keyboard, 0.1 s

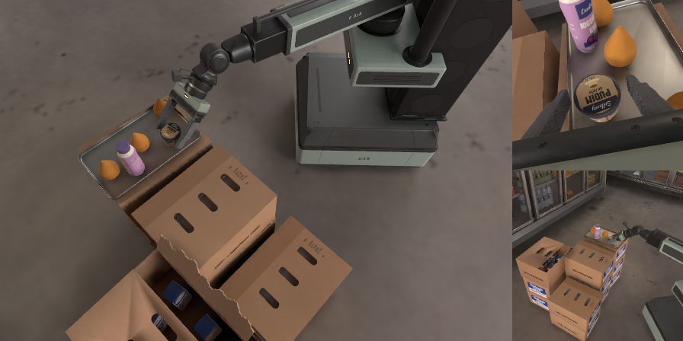R -261 851 597, -56 65 -52, -69 -1 72, 84. Camera 1408, -1 87 49, 100 1 0

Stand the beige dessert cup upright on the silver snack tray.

> d5 r4 w6 k1 q2 j1
